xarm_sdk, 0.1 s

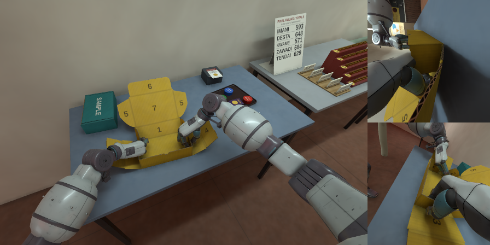R 638 -132 30, -10 -1 -100, 2 100 -1, 0, tips 16 47 152, 29 66 155, 6 70 155. L 692 120 29, 81 -1 -59, 1 100 0, 0, tips 16 -54 150, 32 -50 150, 6 -71 157. Base. Head -10 47. Camera 131 -14 748, 67 -12 -73, -17 -98 0
right.set_servo_cartesian([638.2, -131.8, 29.6, -179.4, -5.5, 178.9])
right.set_gripper_position(3)
right.move_thumb(15.5, 47.0, 152.4)
right.move_index(29.4, 66.2, 155.3)
right.move_middle(5.5, 69.5, 155.4)
left.set_servo_cartesian([692.3, 119.6, 29.3, -179.6, 54.0, 179.9])
left.set_gripper_position(0)
left.move_thumb(15.7, -54.4, 150.1)
left.move_index(31.9, -50.1, 149.6)
left.move_middle(5.8, -70.5, 156.6)
base.move(0.0, 0.0, 0.0)
head.move(-10.0, 47.0)

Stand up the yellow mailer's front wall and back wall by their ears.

right.set_servo_cartesian([639.0, -131.6, 27.9, -179.4, -5.4, 179.0])
right.set_gripper_position(4)
right.move_thumb(15.8, 46.8, 152.4)
right.move_index(29.9, 65.5, 154.9)
right.move_middle(5.5, 70.5, 155.4)
left.set_servo_cartesian([691.4, 119.9, 20.8, -179.8, 56.1, 179.3])
left.set_gripper_position(2)
left.move_thumb(24.8, -75.6, 141.2)
left.move_index(28.5, -44.4, 147.1)
left.move_middle(6.4, -55.3, 148.4)
